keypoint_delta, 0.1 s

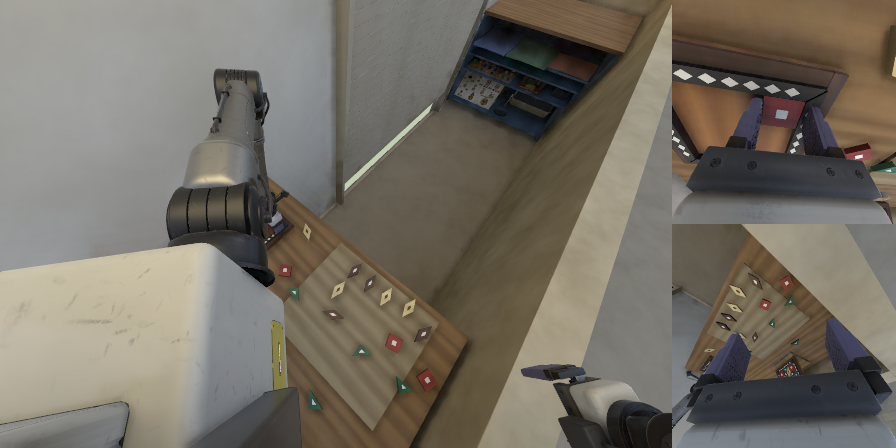R 328 423 -92, 0 100 0, 16 0 -99, 94. L -252 811 429, 1 100 0, 73 -1 -69, 51. Base. Camera 1667, 0 88 47, 100 0 0

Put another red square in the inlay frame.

L500497500 B500500500
